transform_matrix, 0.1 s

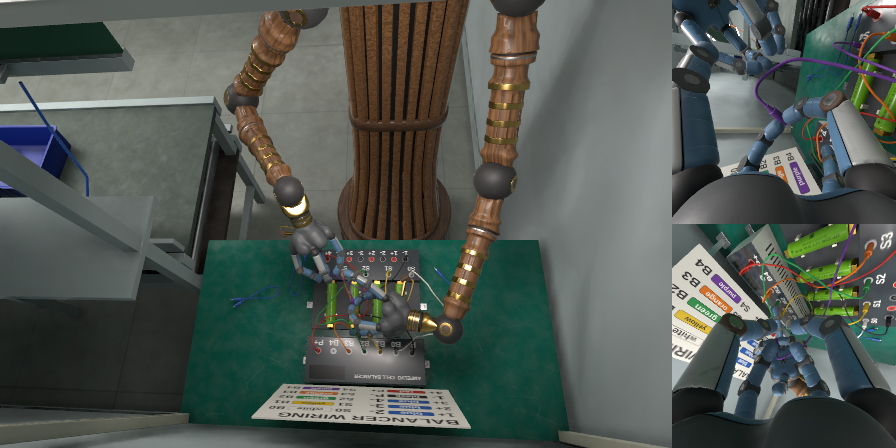R 593 -226 282, 60 31 -74, -39 92 7, 34, tips 0 -27 179, 26 0 179, 0 27 179, -27 0 179. L 678 -154 254, -26 -94 -21, -78 33 -53, 4, tips 0 12 161, 115 0 177, 0 -12 161, -116 0 177. Base. Camera 934 -63 1466, -39 -11 -92, -4 99 -10
right matrix: -0.705 -0.385 0.595 0.593 -0.244 0.920 0.306 -0.226 -0.666 0.070 -0.743 0.282; gripper: 0.034; thumb: 0.000 -0.027 0.179; index: 0.026 0.000 0.179; middle: 0.000 0.027 0.179; ring: -0.027 0.000 0.179
left matrix: -0.574 -0.778 -0.257 0.678 -0.029 0.333 -0.942 -0.154 0.818 -0.533 -0.214 0.254; gripper: 0.004; thumb: 0.000 0.012 0.161; index: 0.115 0.000 0.177; middle: 0.000 -0.012 0.161; ring: -0.116 0.000 0.177
base: 0.000 0.000 0.000

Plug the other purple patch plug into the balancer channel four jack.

right matrix: -0.607 -0.491 0.625 0.612 -0.324 0.871 0.370 -0.213 -0.726 0.022 -0.687 0.300; gripper: 0.033
left matrix: -0.573 -0.778 -0.257 0.679 -0.030 0.334 -0.942 -0.155 0.819 -0.532 -0.215 0.254; gripper: 0.000; thumb: 0.000 0.002 0.153; middle: 0.000 0.005 0.148
